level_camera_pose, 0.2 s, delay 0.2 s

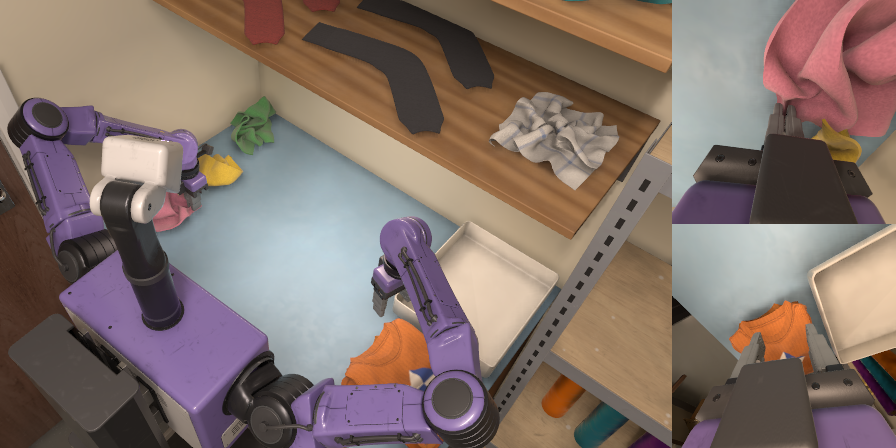R 161 1016 651, 0 100 0, 84 0 54, 60. L -340 1173 1053, 0 100 1, -76 0 65, 6. Base. Camera 1189, 3 76 65, 100 -4 0
R540754413500600500584500554060 L415793513500600501424500565006 B500500500

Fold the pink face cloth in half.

L416793512499600500423499564000
